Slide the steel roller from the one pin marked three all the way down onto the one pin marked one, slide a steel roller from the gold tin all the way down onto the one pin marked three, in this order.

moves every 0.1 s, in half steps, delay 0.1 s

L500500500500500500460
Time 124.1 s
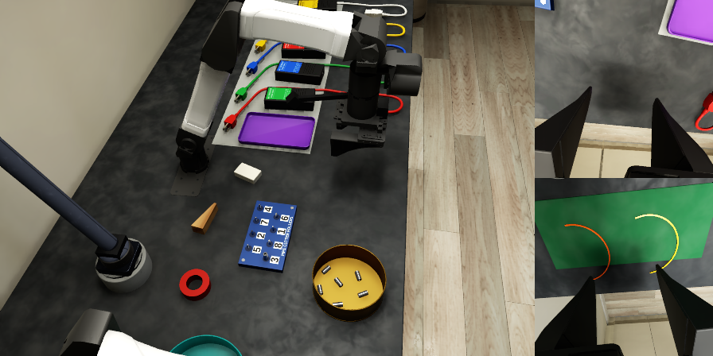C549 R500668277496600501516500599075 L525670423498600500516500599075

L485504477500496498460
L459510442500492496462
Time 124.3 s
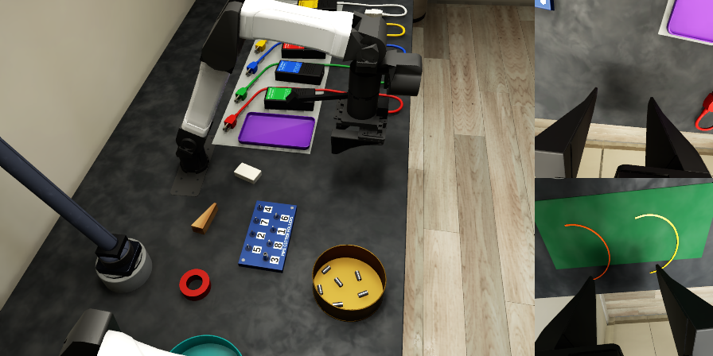C549 R500668277496600501516500599075 L524670423498600500516500599051

L439512415500490496500
L436510408500488494500
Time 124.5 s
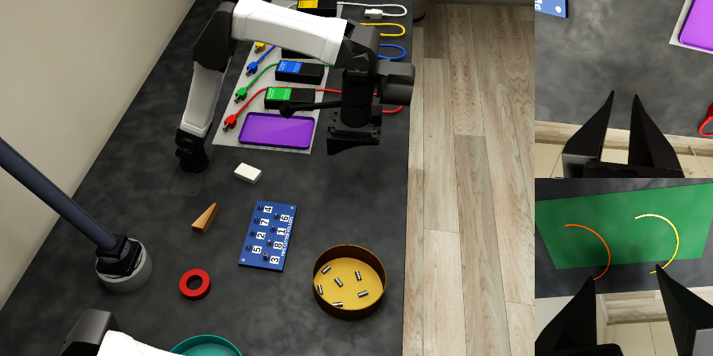C549 R500668277496600501516500599075 L519671416499600500512500599024

L441510411500486494500
L439510415502486494500
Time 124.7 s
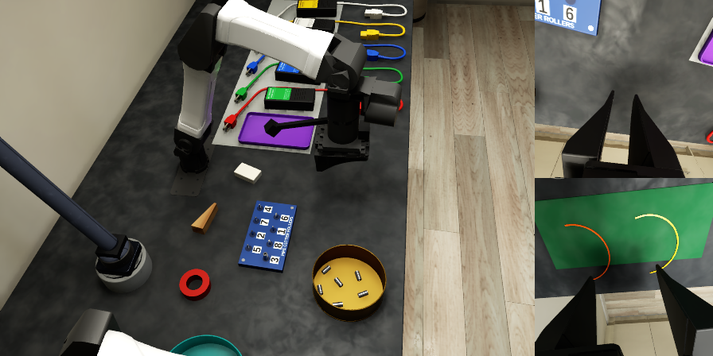C549 R500668277496600501516500599075 L512673405501600500507500600024

L437510416502488494500
L437508416500488496500
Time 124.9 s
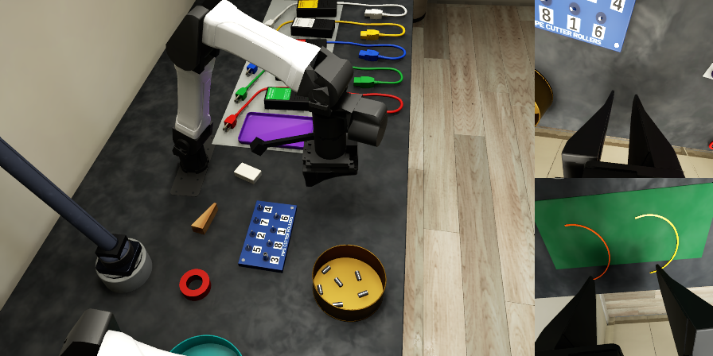C549 R500668277496600501516500599075 L507674398502600500504500600024

L437512414500486496500
L437516410502486496500
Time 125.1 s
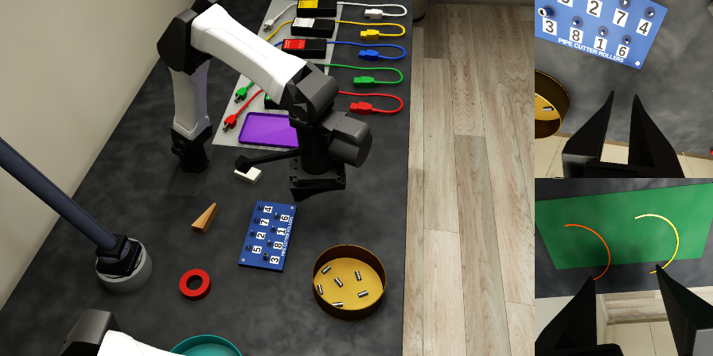C549 R500668277496600501516500599075 L499675387504600500498500600024

L437520414502488496500
L441524417502488496500
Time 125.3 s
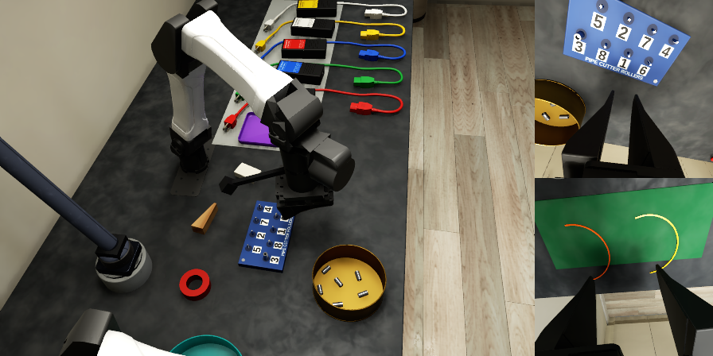C549 R500668277496600501516500599075 L494676381505600500495500600024

L452530435502490496500
L463534450502492498500
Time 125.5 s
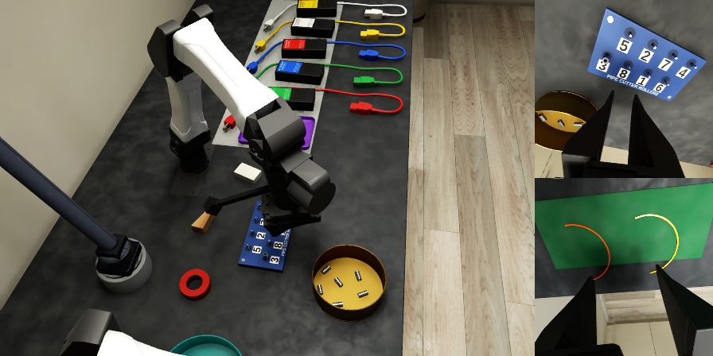C549 R500668277496600501516500599075 L489678373506600500491500600024

L476528471
L491516488502498500500
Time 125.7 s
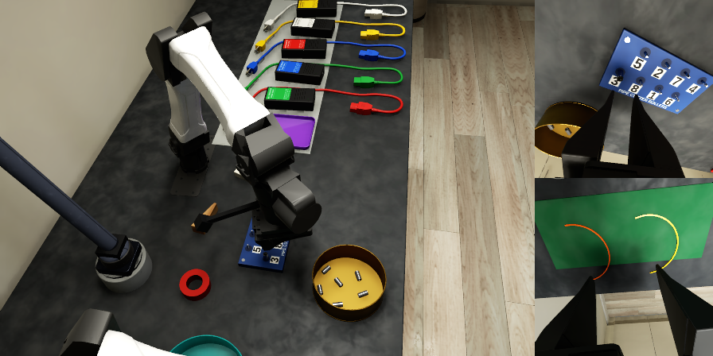C549 R500668277496600501516500599075 L485682368507600501489500599024

hold
hold
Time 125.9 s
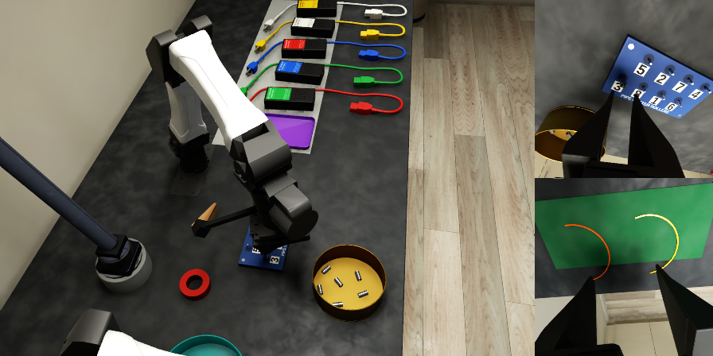C549 R500668277496600501516500599075 L485682368507600501489500599024

L500522500498498504500
L498538502494498506500
L496546502492500508500
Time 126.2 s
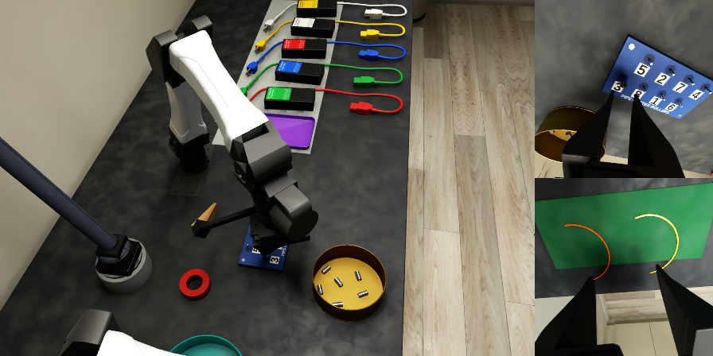C549 R500668277496600501516500599075 L485683368506600500488500599024

L498540500492500506500
L500524498496500504500
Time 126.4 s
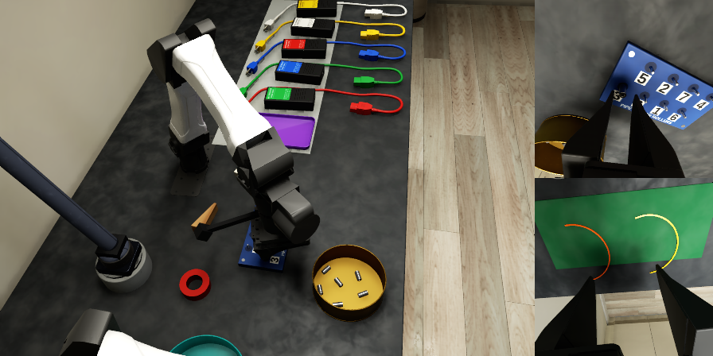C549 R500668277496600501516500599075 L484687368503600498488502599024

hold
hold
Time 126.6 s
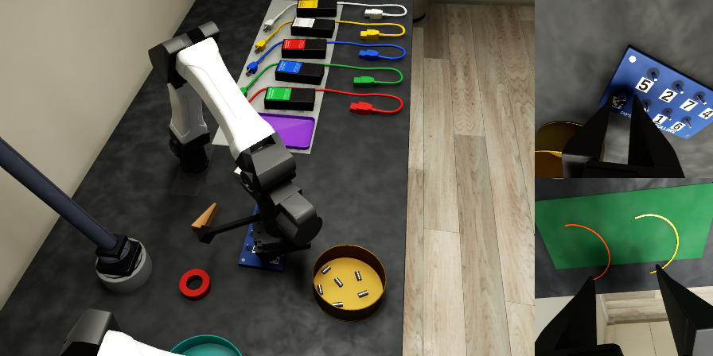C549 R500668277496600501516500599075 L484690368502600496488504599024

hold
L502504500500500500476
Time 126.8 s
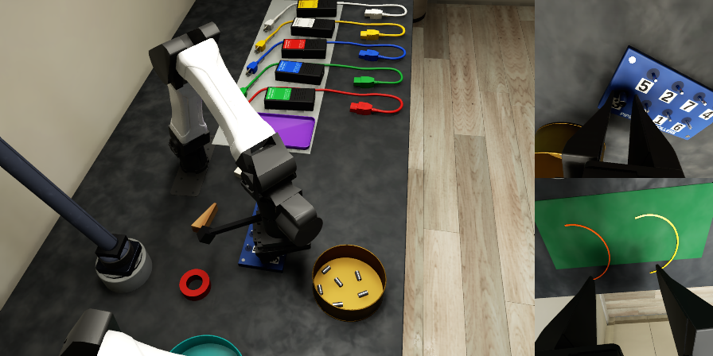C549 R500668277496600501516500599075 L484690368502600496488504599024

hold
hold
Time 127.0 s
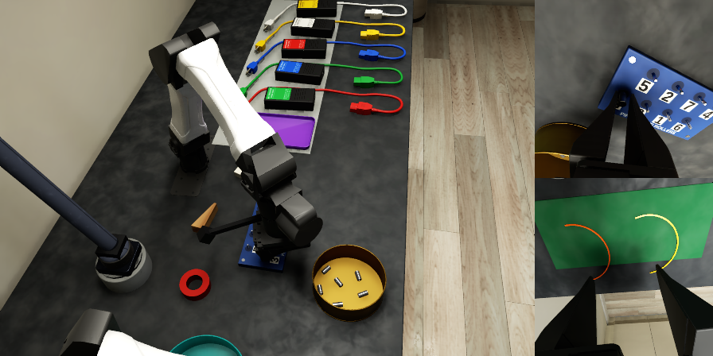C549 R500668277496600501516500599075 L484690367502600496488504599008

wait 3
L500490500498500500500
L502476500
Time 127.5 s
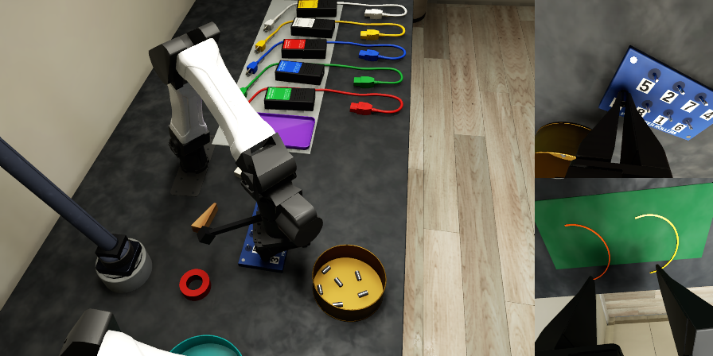C549 R500668277496600501516500599075 L484690367502600496488504599008

L502468500
L502468504
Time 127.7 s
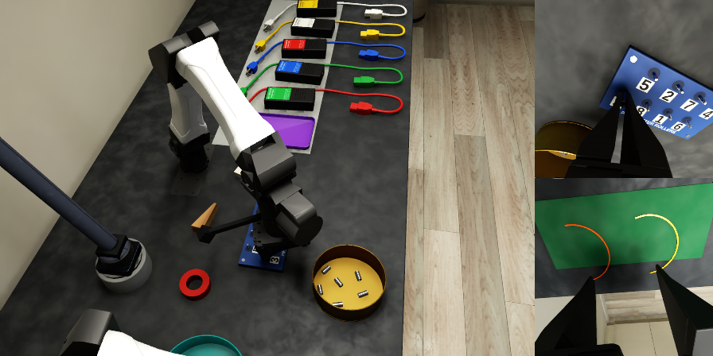C549 R500668277496600501516500599075 L484688368501600496487504599008

L506466526
L509466550500500500500
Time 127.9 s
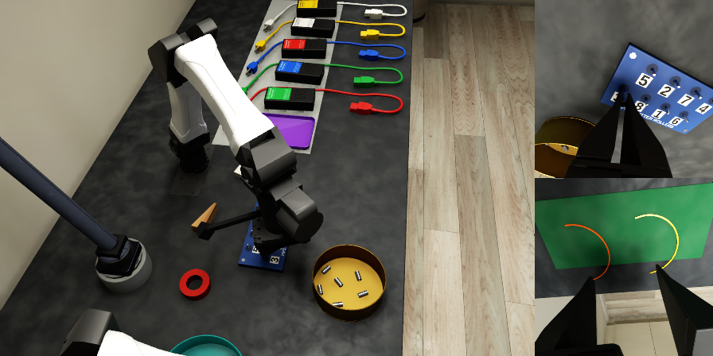C549 R500668277496600501516500599075 L484686368501600496488504599008

L514476565
L514492567500500500500
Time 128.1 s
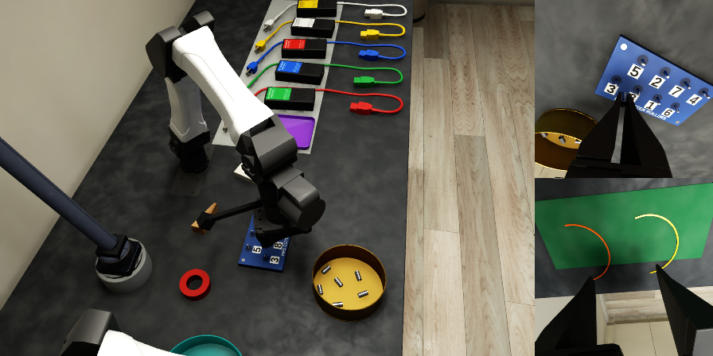C549 R500668277496600501516500599075 L485683372502600496487505599008

L509506558
L504514542
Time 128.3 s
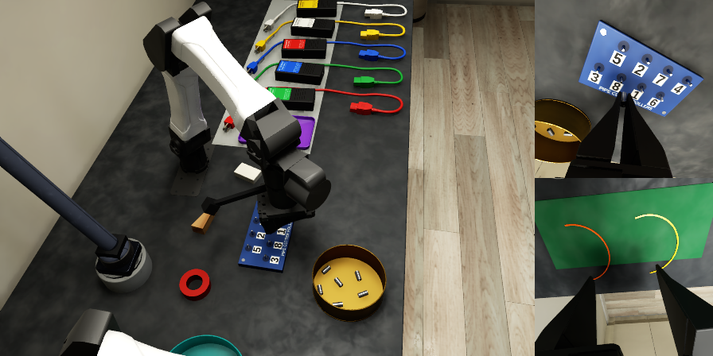C549 R500668277496600501516500599075 L488682380502600496487504599008

L501518520
L498516506
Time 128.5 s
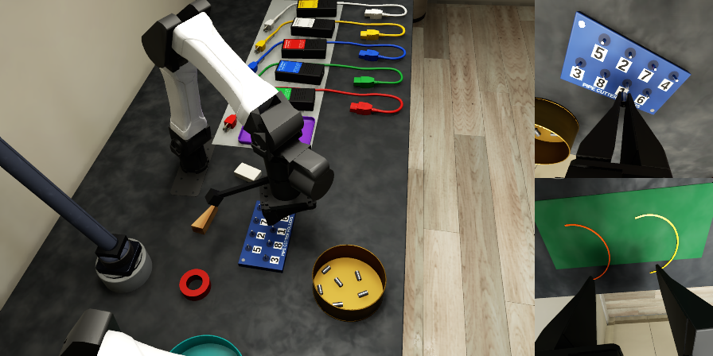C549 R500668277496600501516500599075 L488683383502600496487504599008

L500508500498500500500
hold
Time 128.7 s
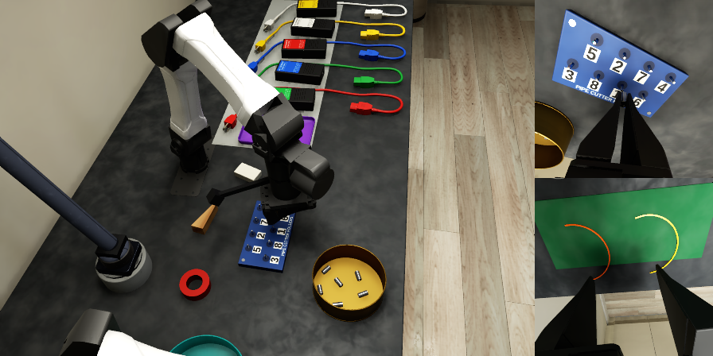C549 R500668277496600501516500599075 L488685384502600497487504599008

L500500498
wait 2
L502500498500500498500
L502502496500500496500
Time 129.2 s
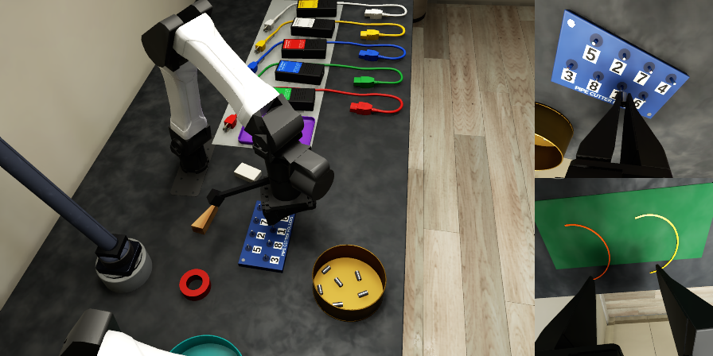C549 R500668277496600501516500599075 L488685384502600496487504599008

L502506496
L500508498
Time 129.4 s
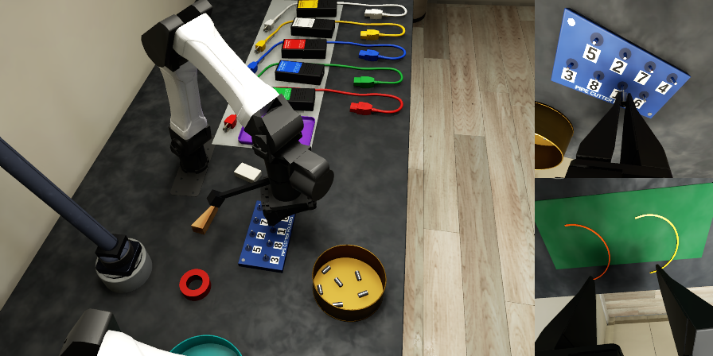C549 R500668277496600501516500599075 L488686384503600497487504599008

L498510500500500500500
L498510498
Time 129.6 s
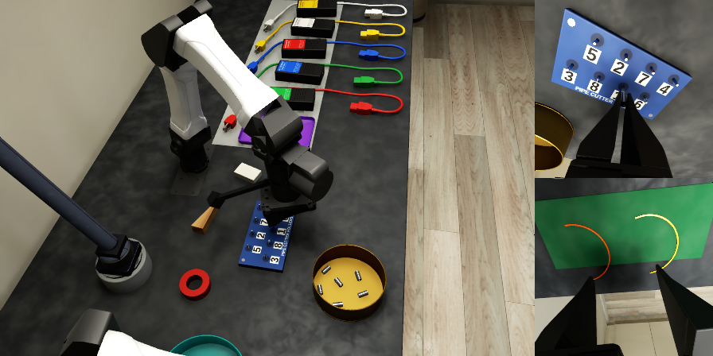C549 R500668277496600501516500599075 L488686384503600496487504599008

L500510498
L500510500
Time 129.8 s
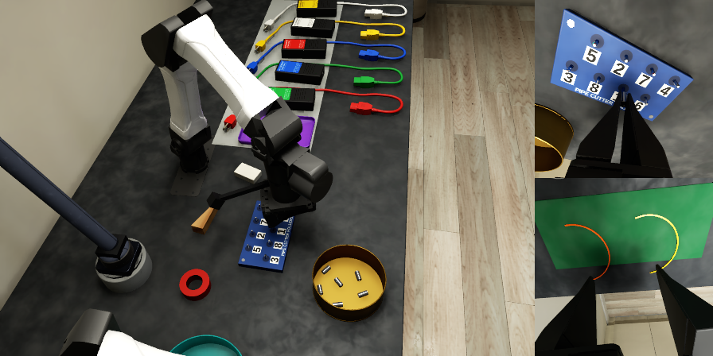C549 R500668277496600501516500599075 L488687384503600496487504599008

hold
L498506500
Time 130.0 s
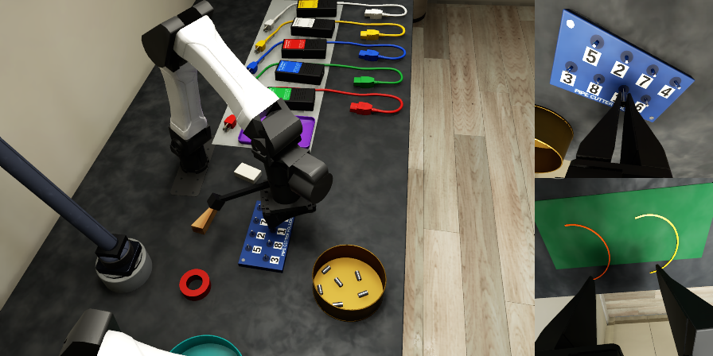C549 R500668277496600501516500599075 L488688384503600496487504599008

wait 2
L500512500500500502500
L500520500
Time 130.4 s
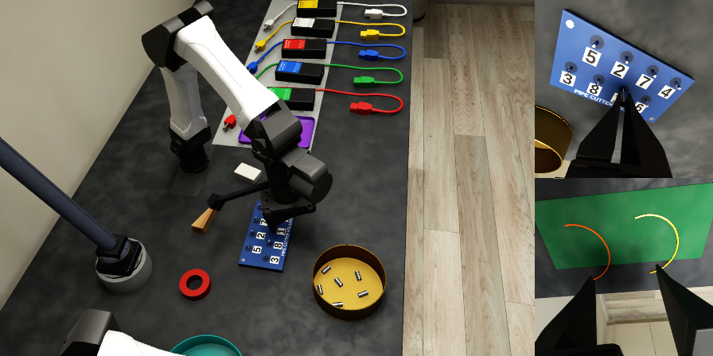C549 R500668277496600501516500599075 L488688384503600496487504599008

L496520498
L496514496
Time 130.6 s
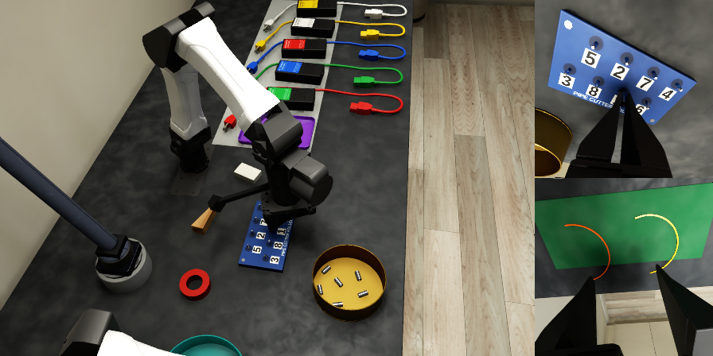C549 R500668277496600501516500599075 L488689384502600496487504599008

hold
hold
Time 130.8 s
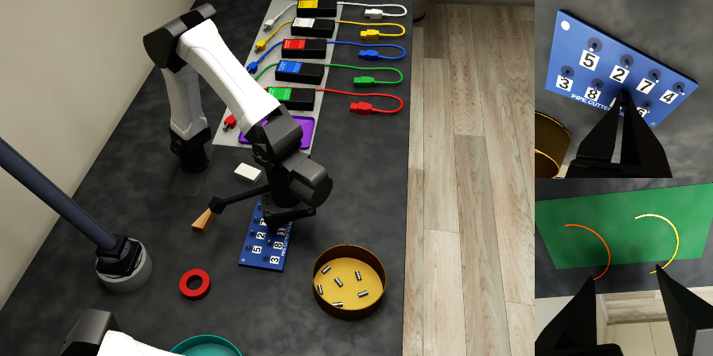C549 R500668277496600501516500599075 L488690384503600496488504599008

L498506498498500502513
hold
hold
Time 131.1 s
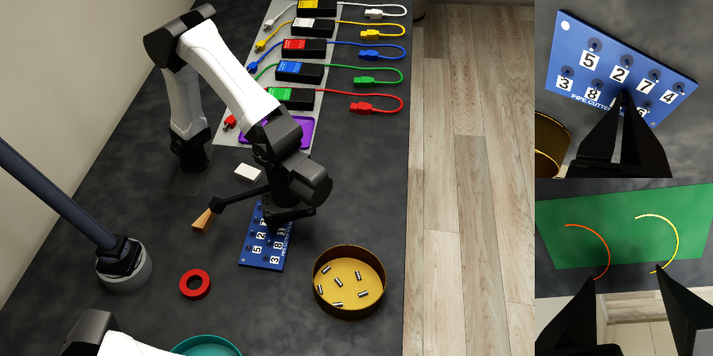C549 R500668277496600501516500599075 L488690384502600496487505599021

hold
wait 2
L502484500500500500500
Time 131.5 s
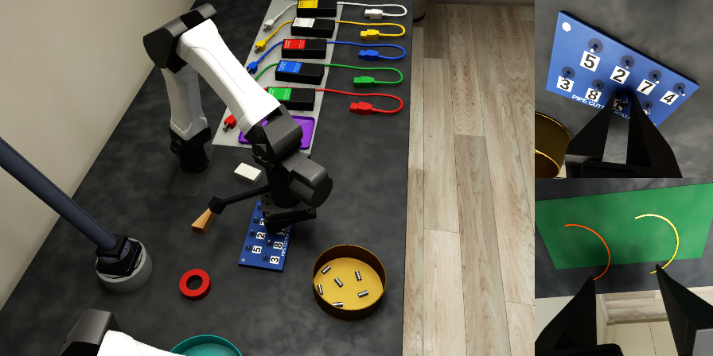C549 R500668277496600501516500599075 L487690383502600496487505599021

L508460500500498498500
L525442479502498492500
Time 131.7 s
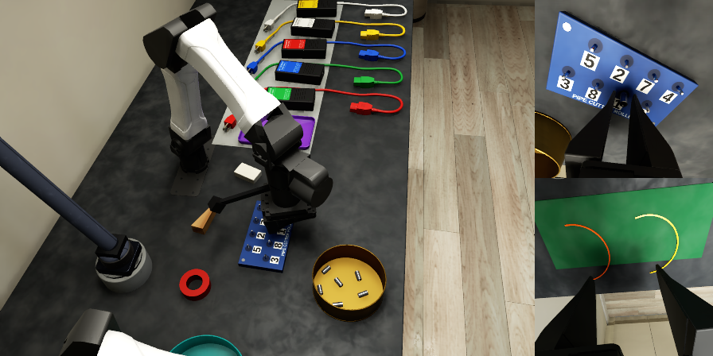C549 R500668277496600501516500599075 L488689384502600496487504599021

L545438455503494486500
L566444438505490478500
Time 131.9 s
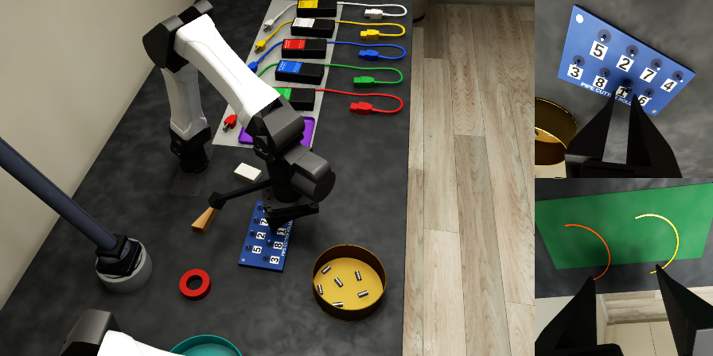C549 R500668277496600501516500599075 L492681380507600497486504599021

L572462432507488476500
L576478427509488475500
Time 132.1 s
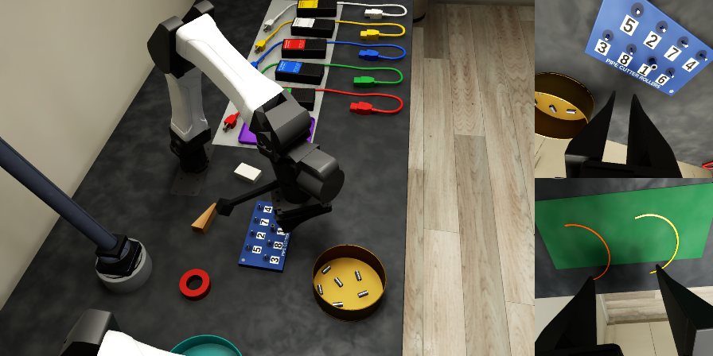C549 R500668277496600501516500599075 L497677375514599498483504598021

L578488427509488475500
L576492427509488475500
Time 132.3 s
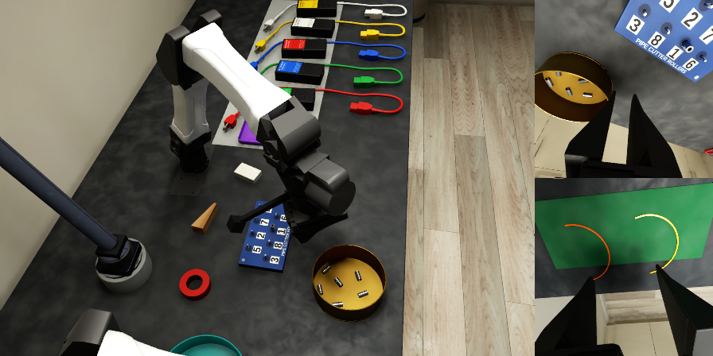C549 R500668277496600501516500599075 L505675367522597501479504598021

L576494427508488473500
L572498430509488475500
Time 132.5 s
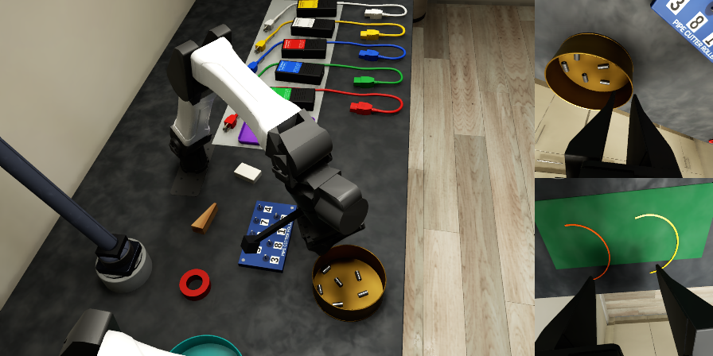C549 R500668277496600501516500599075 L513674359531595504475504597021

L566504434509488477500
L553514449509490481500
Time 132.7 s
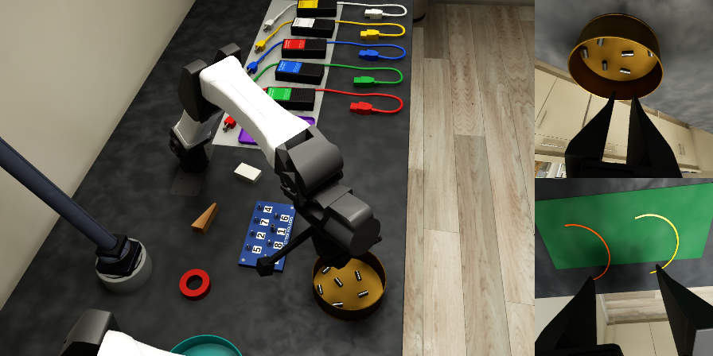C549 R500668277496600501516500599075 L521674352539592508471504596021

L538520464509492487500
L521518481
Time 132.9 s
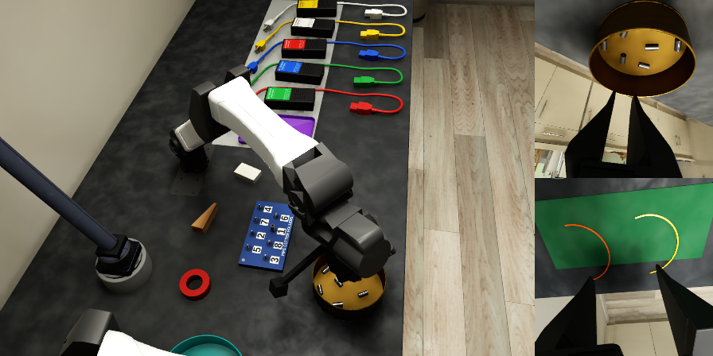C549 R500668277496600501516500599075 L526675347545589511469504595021

hold
L498504500502500500500
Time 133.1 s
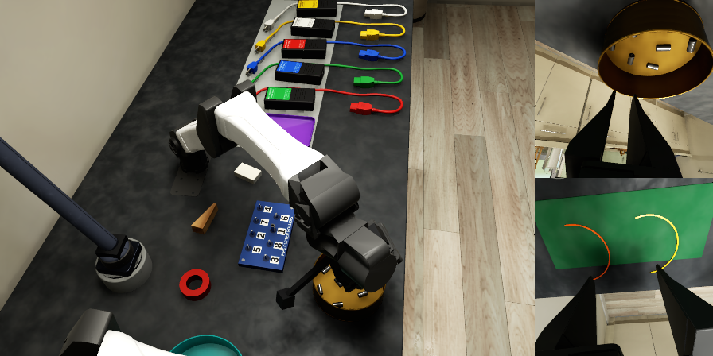C549 R500668277496600501516500599075 L528676345546588513467503594021

hold
hold
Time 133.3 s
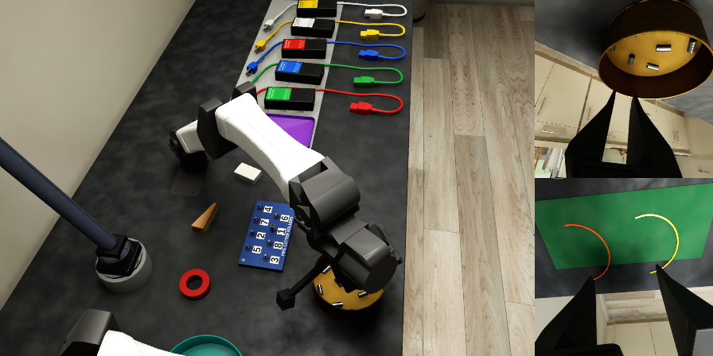C549 R500668277496600501516500599075 L528677345546588513468503595021

L511520513500492496500
L519542523498486492500
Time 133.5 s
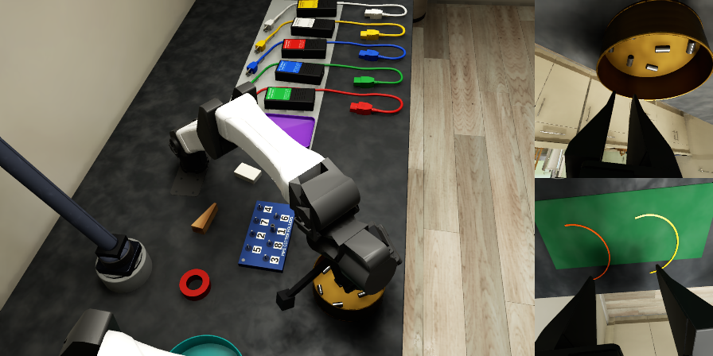C549 R500668277496600501516500599075 L528677346546588514467503594021

L513558519500488492500
L509560510498492494500
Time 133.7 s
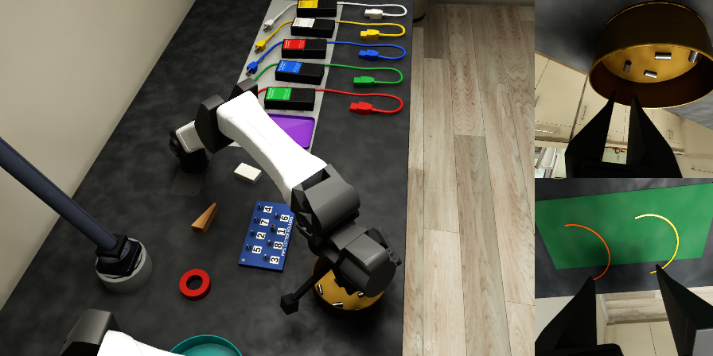C549 R500668277496600501516500599075 L529683348547587516463503593021

L504554504498496496500
L502546504500498498500
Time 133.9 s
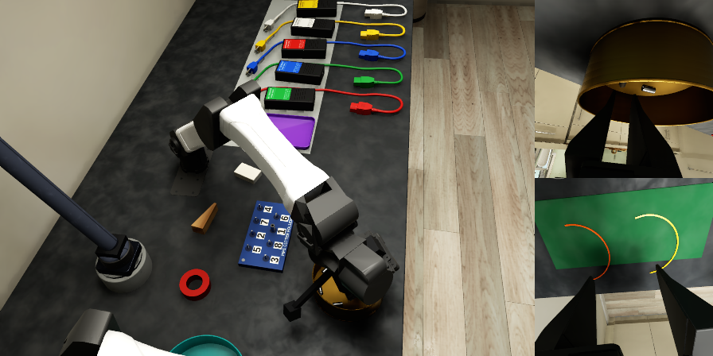C549 R500668277496600501516500599075 L530690349548586517461504592021

L504522504
hold
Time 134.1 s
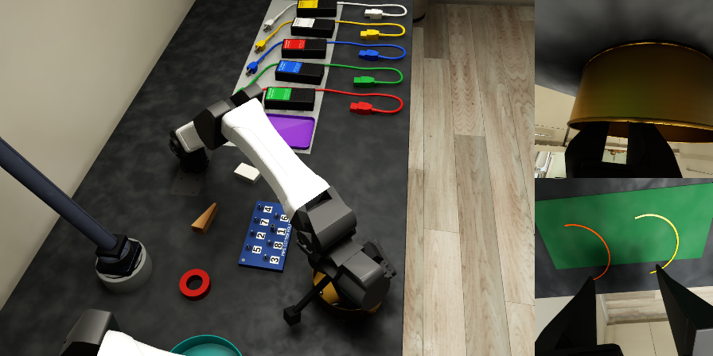C549 R500668277496600501516500599075 L529694349548586517461503592021

L502506504
hold
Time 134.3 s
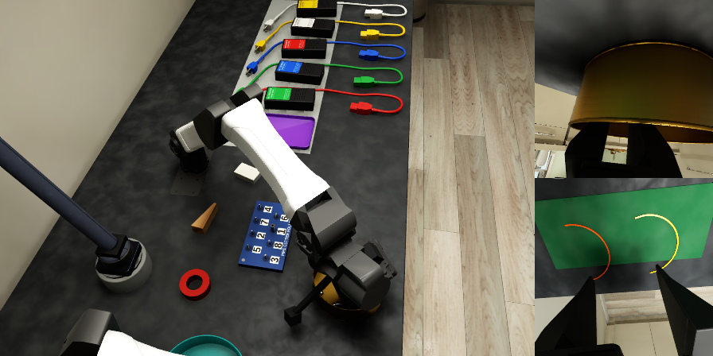C549 R500668277496600501516500599075 L530694349548586517461504592021

L500506504500498500479
hold
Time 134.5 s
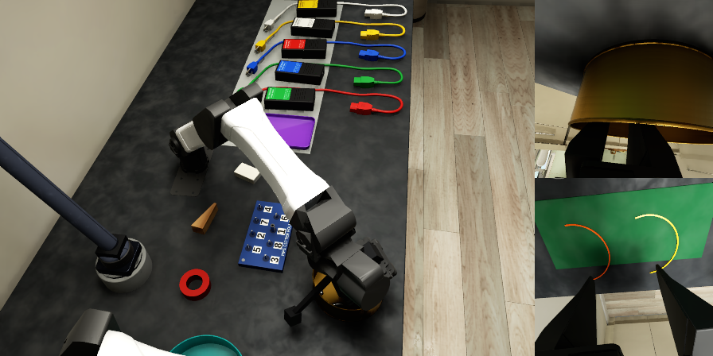C549 R500668277496600501516500599075 L530693349549586517461504592021

L502508504
hold
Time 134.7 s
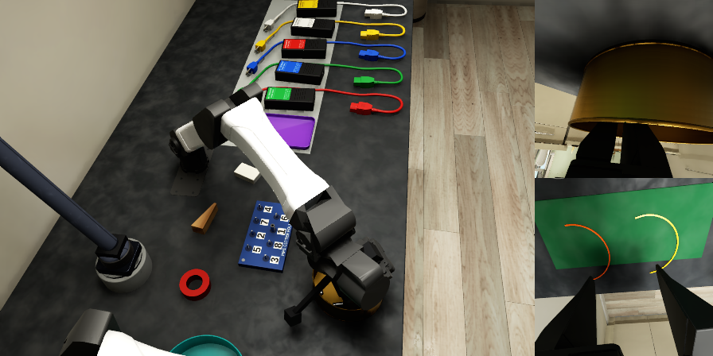C549 R500668277496600501516500599075 L530694349549586517461504592008

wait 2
L502486502496500508500
L502468502493502518500
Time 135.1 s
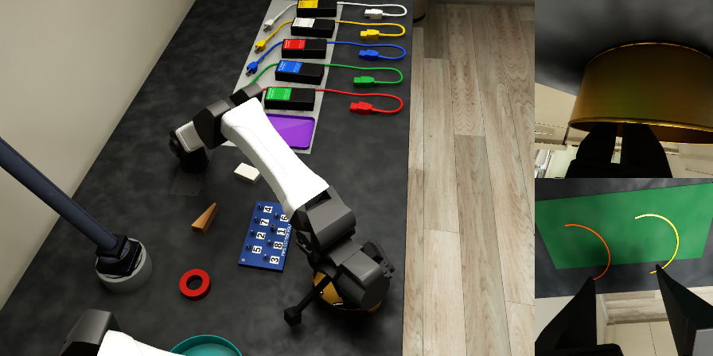C549 R500668277496600501516500599075 L530694349548586517461504592008

L502452502490502529500
L496450502488502533500
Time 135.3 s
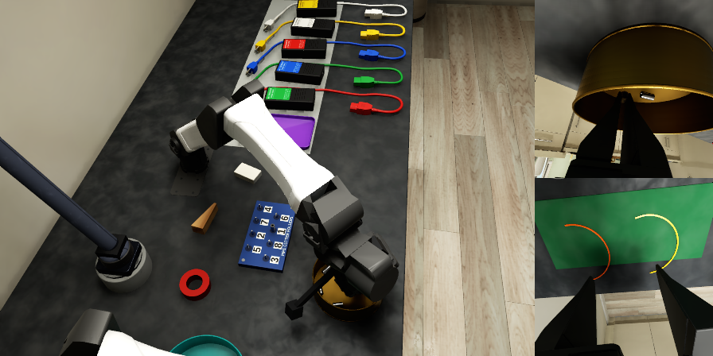C549 R500668277496600501516500599075 L530689349542590514461504592008

L484452509486500535500
L469456516484498535500
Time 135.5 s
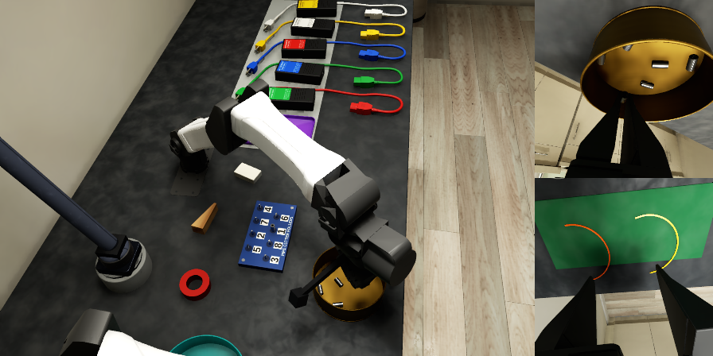C549 R500668277496600501516500599075 L529683349528596508461504592008

L457470523486498535500
L450484529486498535500
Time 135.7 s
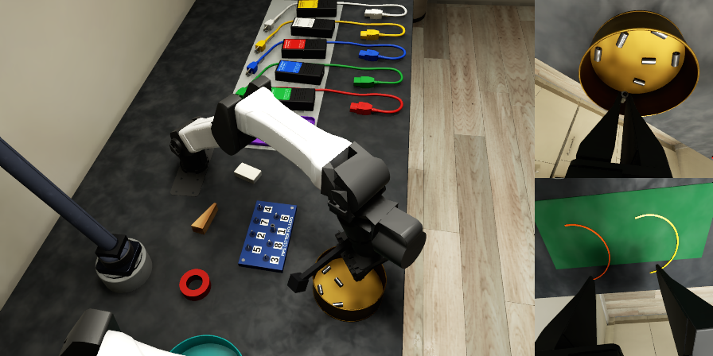C549 R500668277496600501516500599075 L526680351520598504459505591008

L448486529486496535500
L450480529484496533500
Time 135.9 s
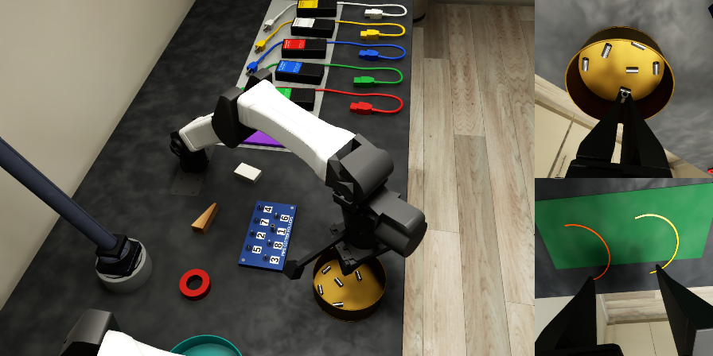C549 R500668277496600501516500599075 L521680354507600500458502591008

L453480525482498531500
L453484525480498529500
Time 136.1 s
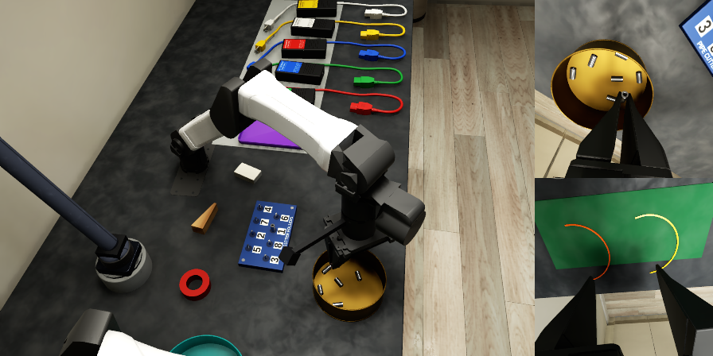C549 R500668277496600501516500599075 L516678357495600495457502590008

L453490525482496529500
L451494525482496531500
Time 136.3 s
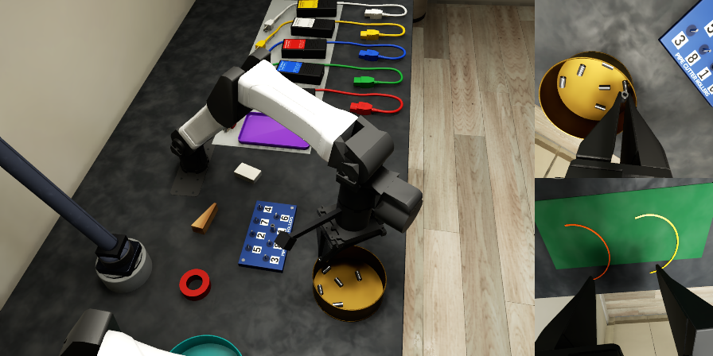C549 R500668277496600501516500599075 L511677359485598489456503590008

L451498523482498531500
L451500523482498531500
